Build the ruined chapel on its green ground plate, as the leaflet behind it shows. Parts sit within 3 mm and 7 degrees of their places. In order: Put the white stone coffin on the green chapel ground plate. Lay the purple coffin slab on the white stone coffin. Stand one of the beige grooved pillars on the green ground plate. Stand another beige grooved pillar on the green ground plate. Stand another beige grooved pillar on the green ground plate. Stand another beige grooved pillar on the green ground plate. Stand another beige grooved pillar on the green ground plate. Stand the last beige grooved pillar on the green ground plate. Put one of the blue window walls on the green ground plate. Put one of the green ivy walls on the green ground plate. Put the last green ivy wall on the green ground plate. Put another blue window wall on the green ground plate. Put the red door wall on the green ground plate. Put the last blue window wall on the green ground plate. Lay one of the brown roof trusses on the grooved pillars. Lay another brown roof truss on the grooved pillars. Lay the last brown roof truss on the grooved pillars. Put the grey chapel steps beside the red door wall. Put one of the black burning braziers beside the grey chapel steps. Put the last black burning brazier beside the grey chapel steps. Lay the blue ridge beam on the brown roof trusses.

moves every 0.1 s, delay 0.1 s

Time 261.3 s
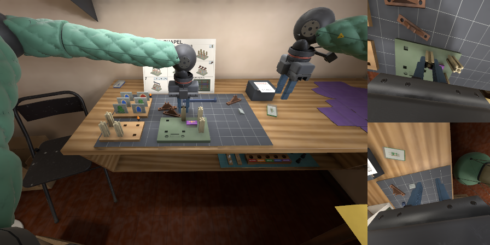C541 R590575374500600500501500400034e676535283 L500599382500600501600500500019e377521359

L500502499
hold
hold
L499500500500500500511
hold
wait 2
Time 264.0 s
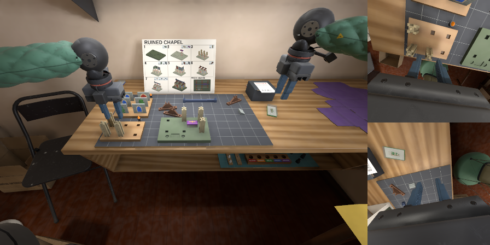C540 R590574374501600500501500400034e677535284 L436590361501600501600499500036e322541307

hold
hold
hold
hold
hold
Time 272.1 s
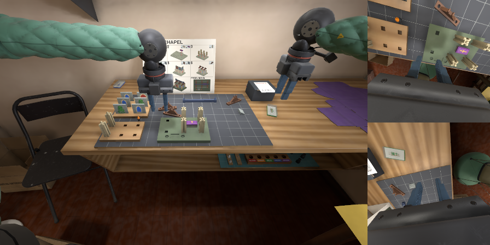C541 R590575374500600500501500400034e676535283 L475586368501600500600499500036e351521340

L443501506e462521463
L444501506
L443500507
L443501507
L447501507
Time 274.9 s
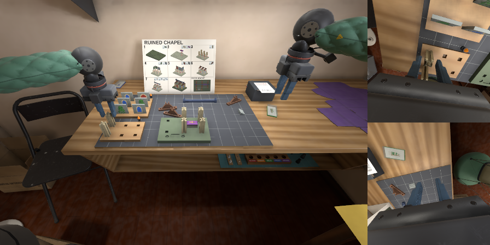C540 R590575374501600500501500400034e677535283 L423599375500600500600500500036e319546303

hold
hold
L501498499500499500464
hold
L500498499
hold
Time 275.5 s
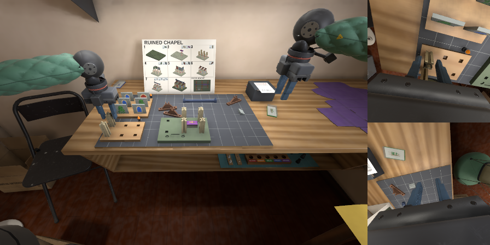C540 R590575374501600500501500400034e677535283 L423601375500600500600500501033e319546303

hold
hold
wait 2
L501487499
L505476499
L519472501e511483520
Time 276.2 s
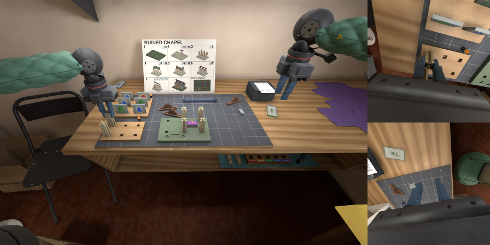C540 R590575374501600500501500400034e677535283 L423598375500600500600500501019e319546303

L534475503e520474533
L546482505
L551490505500501500500
L552495505
L551496505e538479545
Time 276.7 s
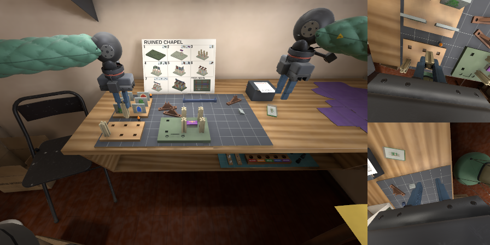C540 R590575374500600500501500400034e676535283 L443589378499600500600501500019e329535318

L551497505e539479543
L552498504e541481542
L552499504e543485541
L551501505e544487539
L545506505e540492534
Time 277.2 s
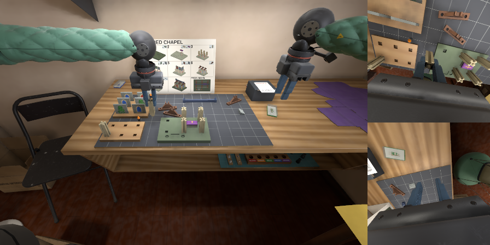C541 R590575374501600500501500400034e676535283 L470589381500600500600500500019e348525339

L534511503e534498527
L520514501
L508512500
L500507499
hold
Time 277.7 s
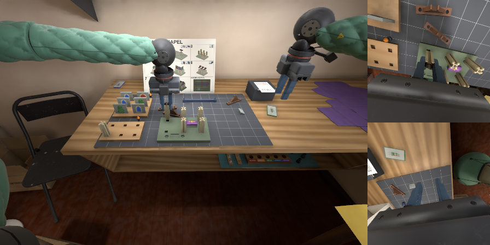C541 R590575374500600500501500400034e676535283 L482595382500600500600500500019e361523349

hold
hold
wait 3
L499499499
L498499499
hold
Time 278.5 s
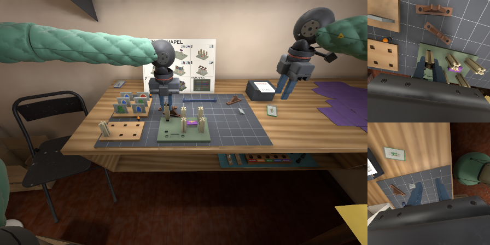C541 R590575374500600500501500400034e676535283 L482595382500600500600500500019e361523349

hold
L500498499
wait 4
L500500499
L501501500
L501503500
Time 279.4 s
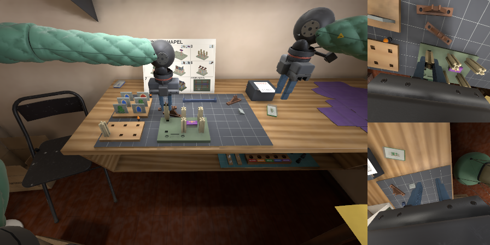C541 R590575374500600500501500400034e676535283 L482596382500600500600500500019e361523349

L500505499500500499500
L500506499
L500505499
L500505499
L500505499
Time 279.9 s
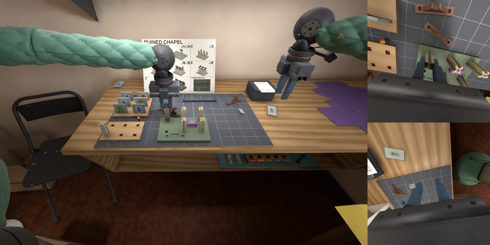C541 R590575374500600500501500400034e676535283 L482599382501600500600499500019e361525350

hold
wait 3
L500500499500500500511
hold
hold
L500499499
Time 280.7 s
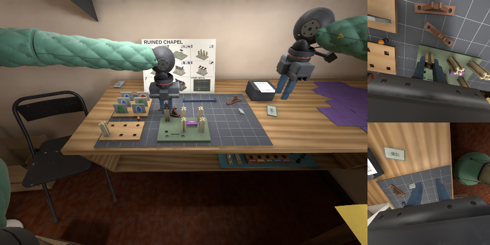C541 R590575374500600500501500400034e676535283 L482600382500600500600500500029e361526350

L500496499
L499485498e504495501
L497473498e500489497
L489461495e492488490
L478457491500500500506e483491483
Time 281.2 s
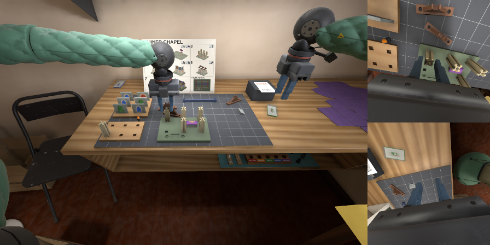C541 R590575374500600500501500400034e676535283 L481595382501600500600499500030e360523349

L464468485e471500475
L453484482e462509468
L448497481
L447503480
L447505479
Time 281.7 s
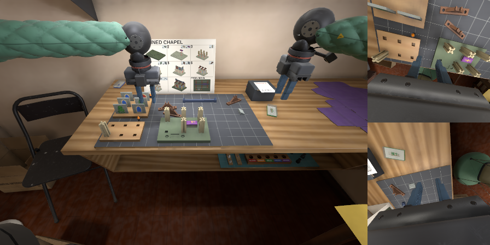C540 R590575374500600500501500400034e676535283 L463582375501600500600499500036e343525333

L448505479
L448505480e467525456
L449506480e469525454
L454507481500500501500
L459509483
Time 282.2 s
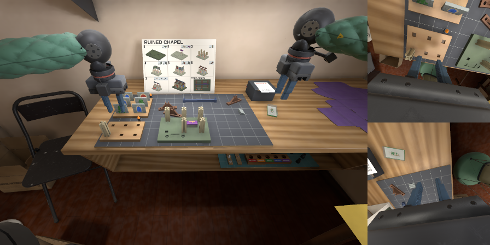C540 R590575374500600500501500400034e677535283 L435586365501600500600499500036e322539308

L473510489
L487510494
L496506498
hold
hold
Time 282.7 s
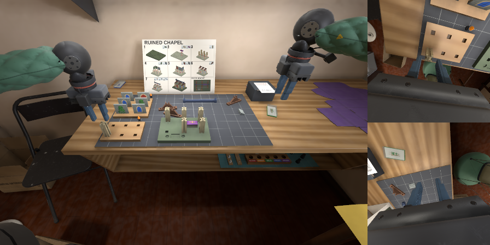C540 R591575375501600500501500400034e677535284 L423592361500600500600500500036e316548295

L501498498
hold
hold
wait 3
L502498499
hold
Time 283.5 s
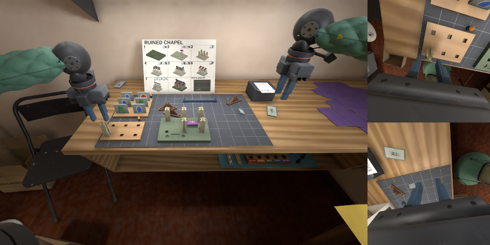C540 R590575374501600500501500400034e677535283 L423592360500600500600500500036e315548295

hold
hold
L501510498
L501520498
L501522498
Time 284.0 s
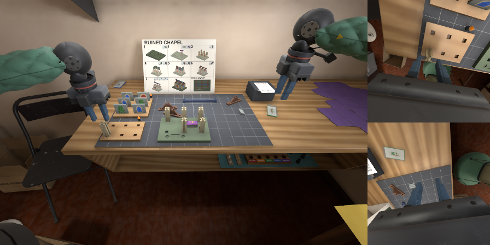C540 R590575374501600500501500400034e677535284 L423593360500600500600500500036e316549295

L501516499
L501508499
hold
hold
L500498499501499500464
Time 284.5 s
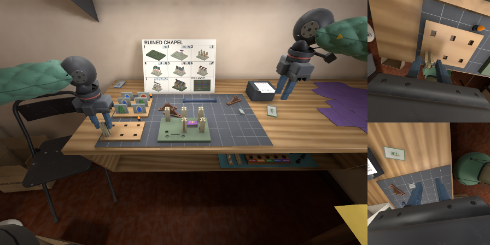C540 R590575374501600500501500400034e677535283 L423601360500600500600500500036e315550295

hold
L501498499500500500500
L501498499
hold
hold
L502485499
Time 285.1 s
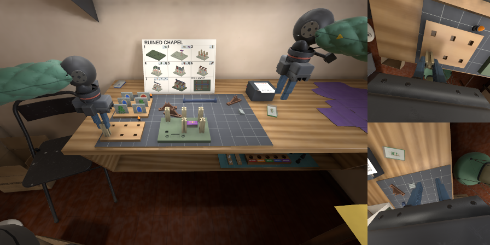C540 R590575374501600500501500400034e677535283 L423601360500600500600500501019e315550295

L507473499
L525471500
L543478502e522469544
L554488504e531464554
L558495504e537466557
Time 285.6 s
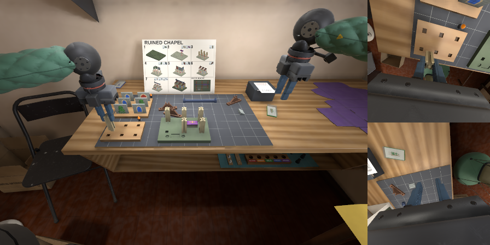C540 R591575375501600500501500400034e677535284 L432591361500600500600500501019e320543304

L558500502e539472555
L558500502e543474554
L557501503e547477552
L557501503e549479550
L553503503e550483545
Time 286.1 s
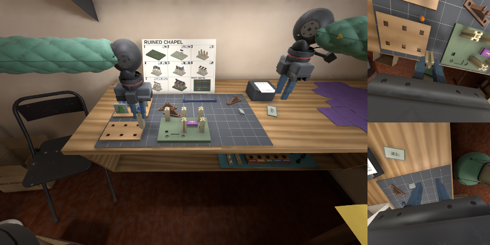C540 R590575374501600500501500400034e676535283 L462591363500600500600500501019e341527331

L546505502
L531507501
L516509500
L504506499
L500501499
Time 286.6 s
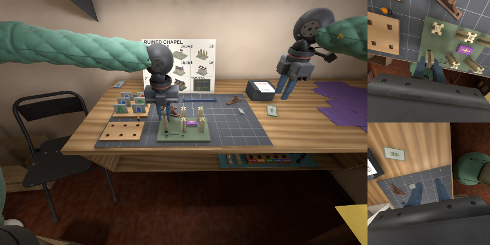C541 R590575374500600500501500400034e676535283 L482594364500600500600500501019e358522347

hold
hold
hold
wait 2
L498499499
hold
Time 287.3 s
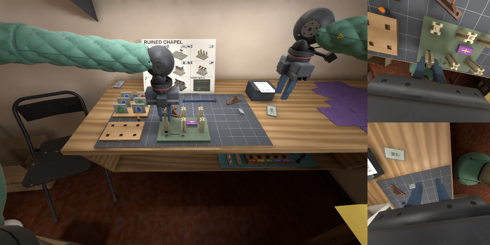C541 R590575374500600500501500400034e676535283 L482595364500600500600500501019e358522347

hold
hold
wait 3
L500501499500501500500
L500503499
L500505499
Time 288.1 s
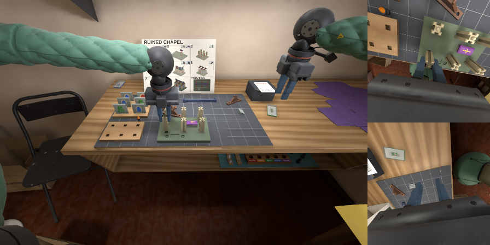C541 R590575374500600500501500400034e676535283 L482596364500600500600500500019e358523347

L500506499
L500505499
L500504499
L500503499
L500503499
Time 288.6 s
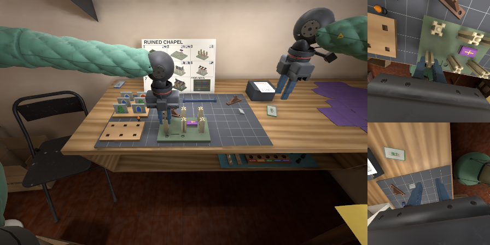C541 R590575374500600500501500400034e676535283 L482599364500600500600500500019e358524348

L500502499
hold
hold
L500500499500500500511
hold
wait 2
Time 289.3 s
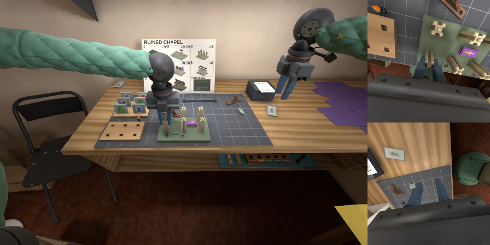C540 R590575374500600500501500400034e676535283 L482600364500600500600500500025e359525348

L499491499
L499479499e501491498
L498472501501502499500e500490496
L496473503501507499500e497493495
L492479507500512500500
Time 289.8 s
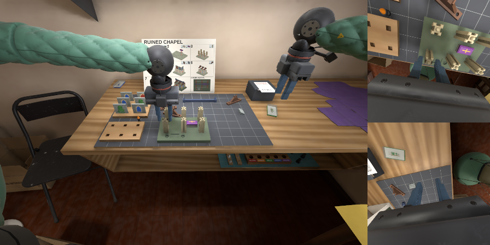C541 R590575374500600500501500400034e676535283 L482593364500600500600500499030e358522346

L487486511500517501500
L485493513500519500492
L484496514500520500500
L484498514500520500500
L484500514500520500500e494507496
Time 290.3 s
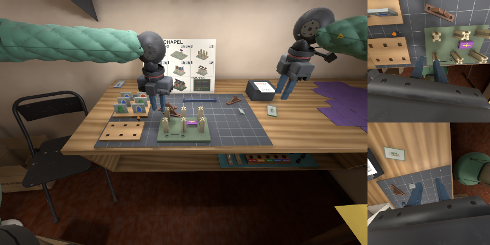C541 R590575374500600500501500400034e676535283 L475587370501600500595499470022e352523342

L484501514500520500500
L485501514501519501500
L485502513501519501500
L485503513500520500500
L484503514500520500500
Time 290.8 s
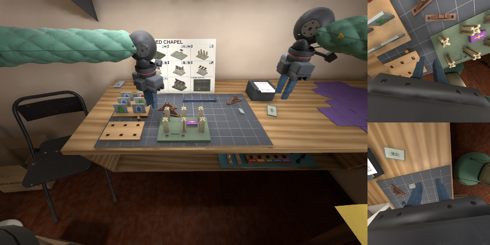C541 R590574374500600500501500400034e676535283 L467588378500600500578500438022e347527339

L484503514500519500500e497505498
L485502514500519500500
L485501514500520500500
L485502514501520500500
L485503514501519500500
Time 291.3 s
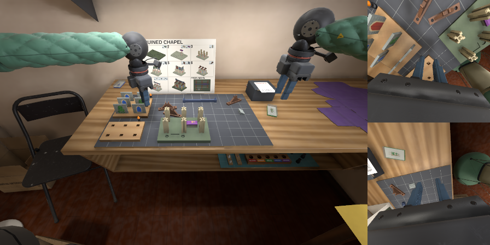C541 R590575374500600500501500400034e676535283 L459590386501600499551499414022e343531335

L485503514500519501500
L485503513500520501500
L485504513501520500500e500504500
L485505513501520500500e500503500
L488506511500516500500
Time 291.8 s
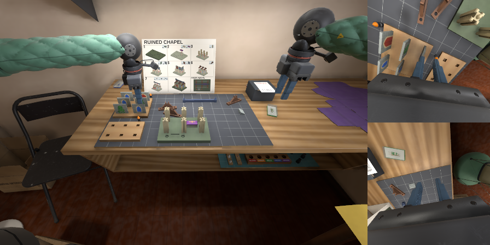C541 R590575374500600500501500400034e676535283 L451593394500600500517500401022e340534333

L492509507500510500500
L497508502500505500500
L499503500
hold
hold
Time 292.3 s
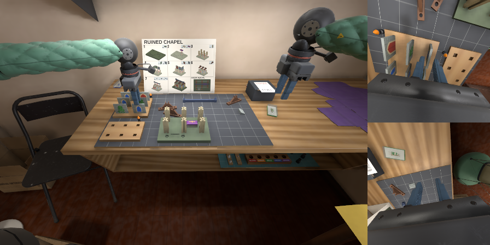C541 R590575374501600500501500400034e677535283 L447597398501600499500499400022e339536332

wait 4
L502498498
hold
L502498499
hold
hold
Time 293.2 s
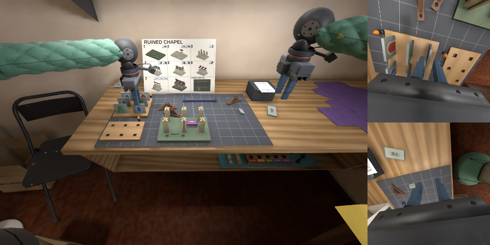C541 R590575374501600500501500400034e676535283 L448597398500600500500500400022e339536332

L500507498501500501500
L500515498
L500516498
L500511499
L500505499
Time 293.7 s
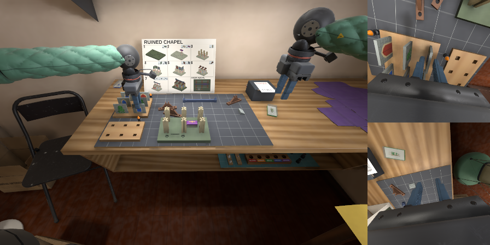C541 R590575374501600500501500400034e676535283 L447603398500600500500500400022e339538333

hold
L501498499
L501498499500500500478
hold
hold
hold
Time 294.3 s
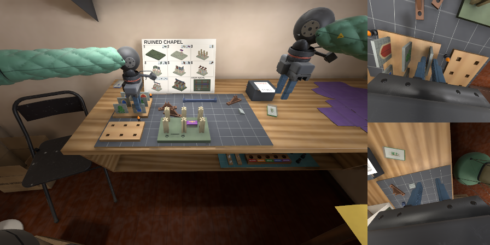C541 R590575374501600500501500400034e676535283 L447604398500600500500500400007e339539333

hold
hold
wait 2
L501485499
L504471498e505489504
L515461495e512482510
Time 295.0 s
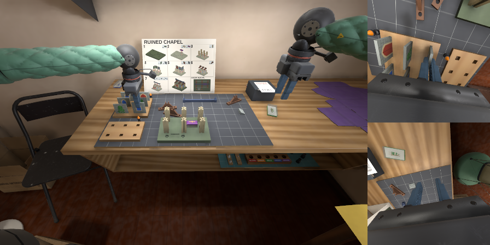C541 R590575374501600500501500400034e677535283 L448600398500600500500500400005e339538332

L528460492e521479518
L541467489
L549475487
L553481486e538483531
L553484486e540482530
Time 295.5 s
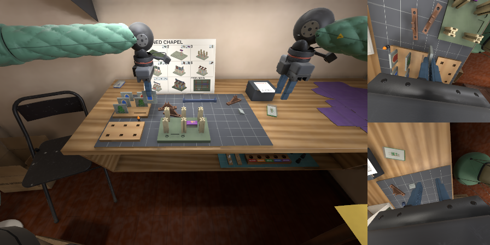C541 R590575374500600500501500400034e676535283 L466584393499600500500500400005e349529341

L554484485e543483530
L554485485e545485529
L555486485e547485528
L554488486e547486526
L549494487
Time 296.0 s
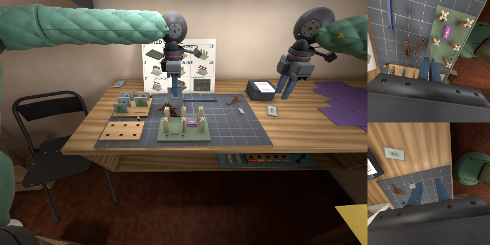C541 R590575374500600500501500400034e676535283 L494577386499600500500500400005e370518354

L541501488
L525508492
L511511496
L501508499
hold
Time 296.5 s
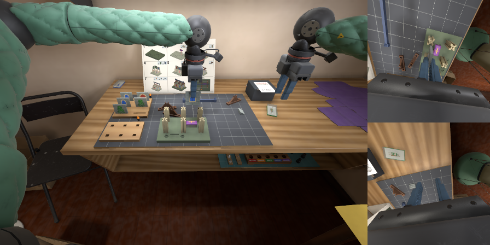C541 R590575374500600500501500400034e676535283 L509580382499600500500500400005e385516362

hold
hold
L499499499
hold
hold
hold
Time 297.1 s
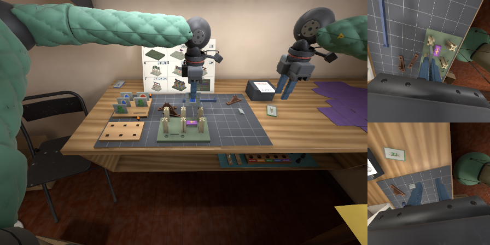C541 R590575374500600500501500400034e676535283 L509580382499600500500500400005e385517362

hold
hold
L497499499
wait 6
L499499500
L500501501
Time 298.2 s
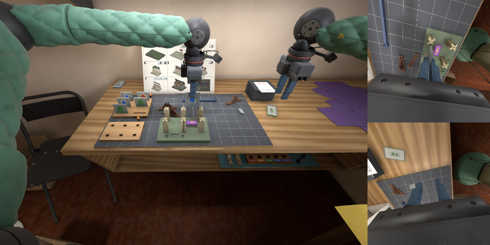C541 R590575374500600500501500400034e676535283 L509581382499600500500500400005e384517362

L500504500
L499506499e505503503
L499506499
L499505499
L499507499
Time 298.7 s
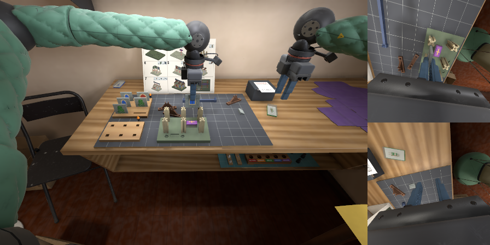C541 R590575374500600500501500400034e676535283 L509583382499600500500500400005e385517362

L499507499
L499510499
L499514499
L499517500
L499518500
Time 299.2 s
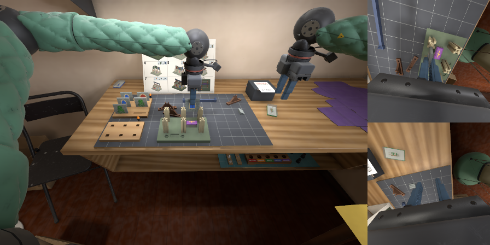C541 R590575374500600500501500400034e676535283 L509589382499600500500500400005e385520363

L499518499e505510505
L499518499e505507504
L499515499e506510505
L499512499e506511505
L499505499
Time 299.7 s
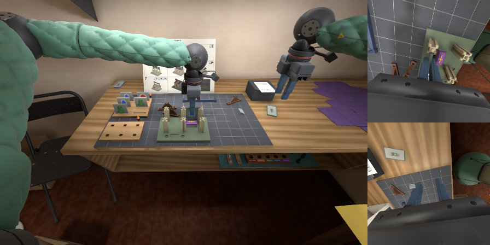C541 R590575374500600500501500400034e676535283 L509599382499600500500500400005e385524365

hold
hold
L499499499500500500511
hold
hold
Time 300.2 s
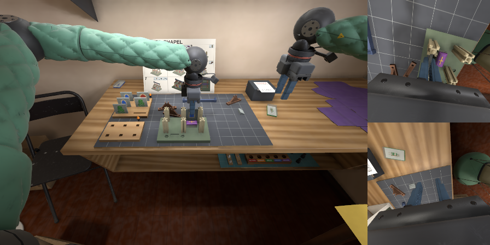C541 R590575374500600500501500400034e676535283 L509600382499600500500500400006e385525365

hold
L500497499
L500487499
L498476500
L490467503
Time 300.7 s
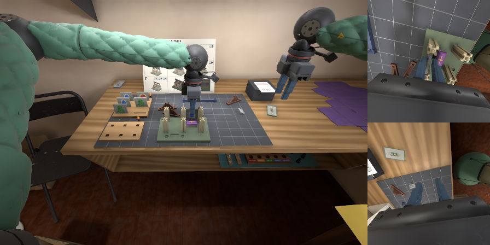C541 R590575374500600500501500400034e676535283 L509597382499600500500500400016e385525364

L480467507500500500506e488491491
L467478514e477497487
L457493519e469507485
L452502522e467513484
L452504522e469513484
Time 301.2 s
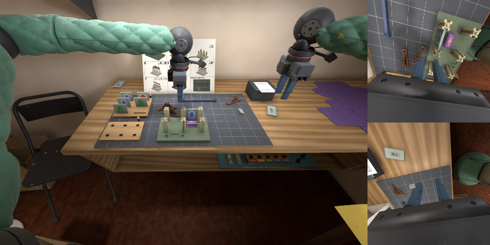C541 R590575374500600500501500400034e676535283 L494587389500600500500500400022e374522358

L452504521e471514484
L452504520e472515484
L453505520e475513484
L453505522e478512485
L453505521e479512485
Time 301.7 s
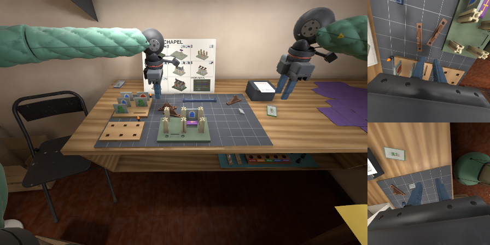C541 R590575374500600500501500400034e676534283 L469590401500600500500500400022e357528347

L454504520e481513486
L456505519e484510487
L464507516
L479509509
L493510502
